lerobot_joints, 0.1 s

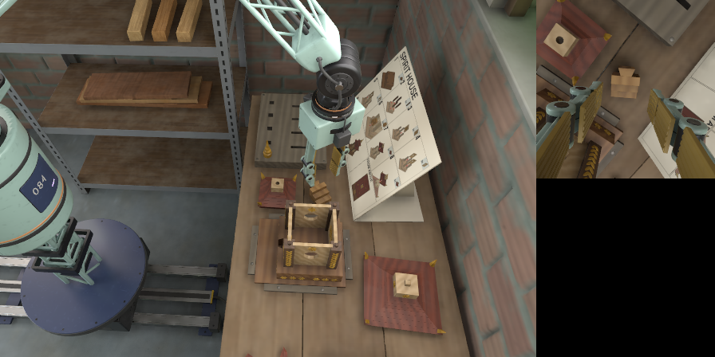R joints -2 52 89 2 39 -119, 903 46 123, 1 3 -100, 87 49 2, 62. Torso joints 202. Camera 812 -578 941, -5 59 -81, 100 6 -2
{"j1.pos": -2.4, "j2.pos": 51.8, "j3.pos": 89.1, "j4.pos": 2.3, "j5.pos": 38.5, "j6.pos": -118.9, "grip.pos": 35, "t1.pos": 202.4}

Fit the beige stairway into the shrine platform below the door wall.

{"j1.pos": -3.0, "j2.pos": 53.1, "j3.pos": 88.2, "j4.pos": 0.2, "j5.pos": 38.8, "j6.pos": -119.1, "grip.pos": 35, "t1.pos": 202.4}
